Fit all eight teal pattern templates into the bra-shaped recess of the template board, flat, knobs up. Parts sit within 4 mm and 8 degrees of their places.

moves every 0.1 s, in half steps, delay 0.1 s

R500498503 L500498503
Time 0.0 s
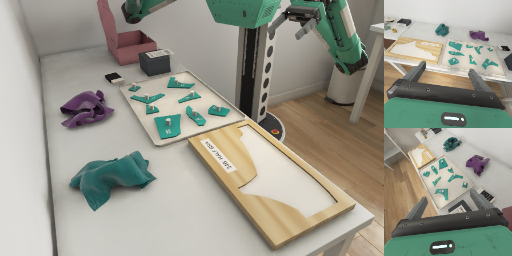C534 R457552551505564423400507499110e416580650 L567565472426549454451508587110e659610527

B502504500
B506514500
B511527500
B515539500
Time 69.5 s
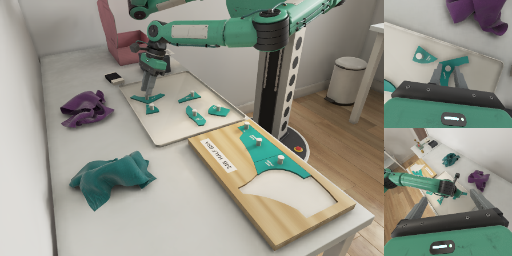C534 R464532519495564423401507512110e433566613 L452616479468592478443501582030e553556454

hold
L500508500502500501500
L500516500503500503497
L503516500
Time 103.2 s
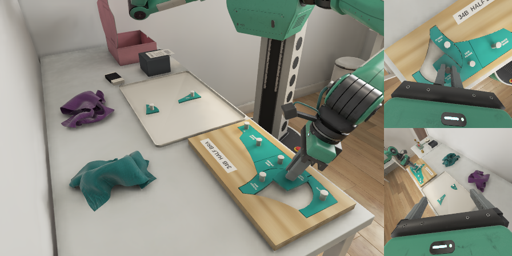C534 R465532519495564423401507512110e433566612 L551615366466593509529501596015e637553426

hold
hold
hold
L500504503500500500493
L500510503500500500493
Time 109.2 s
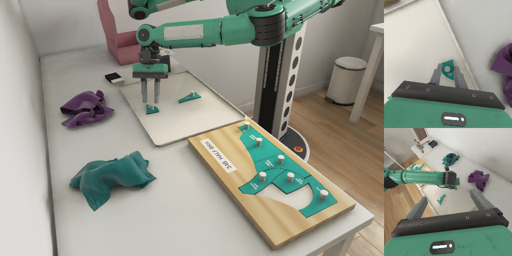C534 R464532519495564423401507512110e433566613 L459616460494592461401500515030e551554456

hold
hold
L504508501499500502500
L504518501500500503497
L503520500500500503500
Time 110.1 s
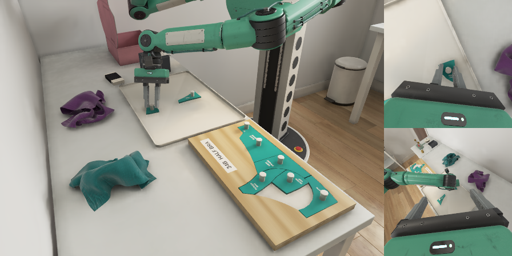C534 R464532519495564423401507512110e433566613 L459621459493592461401499515024e551556456

L503498503500500500497
hold
L503498500500500500497
hold
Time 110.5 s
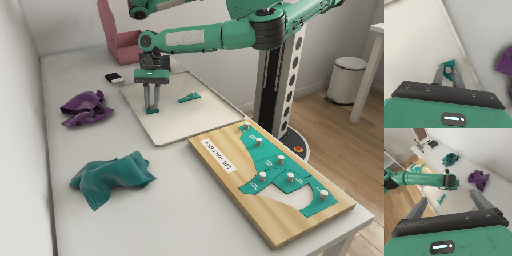C534 R464532519495564423401507512110e433566613 L459621460493592461401499515018e551556456

L503498500500500500497
hold
L503498500499500502497
hold
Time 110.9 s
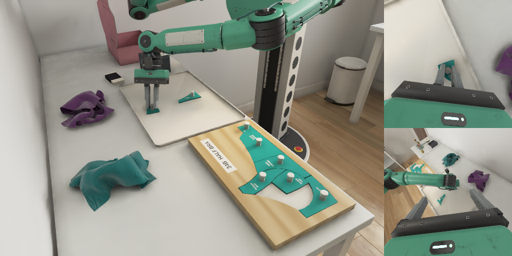C534 R464532519495564423401507512110e433566613 L459621459493592461401499515015e551556456

L503496500500500500497
L503490500
L502480501
L503466500
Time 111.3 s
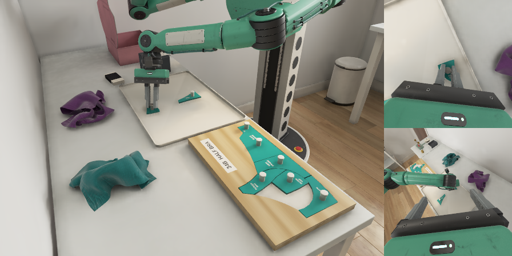C534 R464532519495564423401507512110e433566613 L459619459493592461401499515015e551555456

L503458500501500498500
L503470500
hold
hold
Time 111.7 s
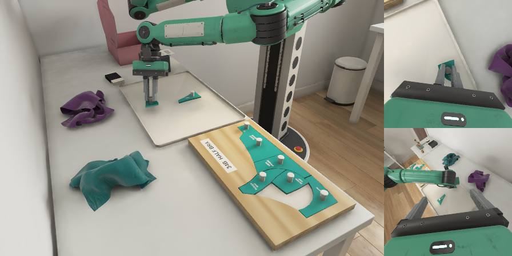C534 R465532519495564423401507512110e433566613 L459614459494592461401500515015e551552455

hold
hold
L513472488500504500500
L528448471500510500500
L549452447500518500500e554466446
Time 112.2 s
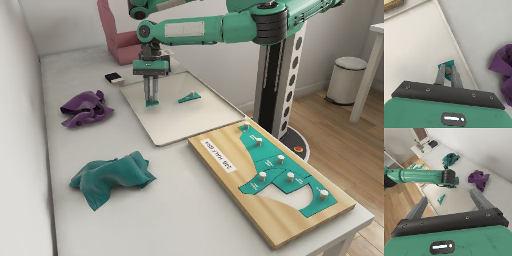C534 R464532519495564423401507512110e433566613 L462608457493592462402500519015e555549451

L564472429500524500500
L571488421500524500500
L572496422500526500500
L569498423500526500500
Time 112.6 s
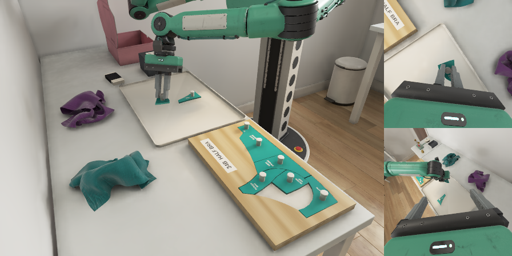C534 R465532519495564423401507512110e433566613 L474605442487592463406500534015e574545437

L571498421500526500500
L572498422500526500500
L572498422500526500500
L571498421500526500500
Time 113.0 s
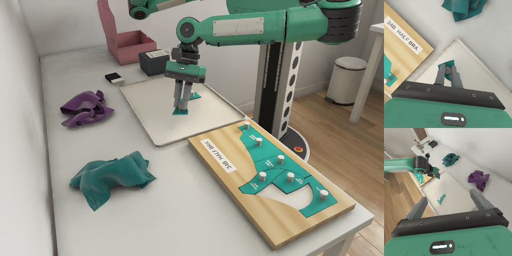C534 R465532519495564423401507512110e433566613 L492605423478592467416500555015e595545428

L571500421500526500500
L572500422500526500500e587498485
L571498424500526500500e583494490
L571496424500526500500
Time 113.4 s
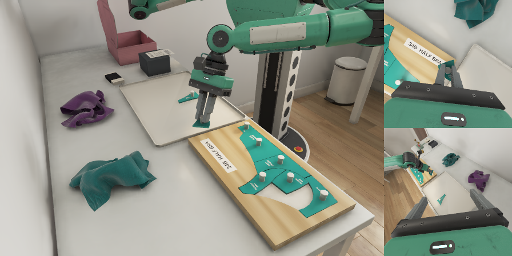C534 R465532519495564423401507512110e433566613 L508605405472592472429500571015e615544424

L571498424500526500500
L569498423500526500500
L569498423500526500500
L571498424500526500500
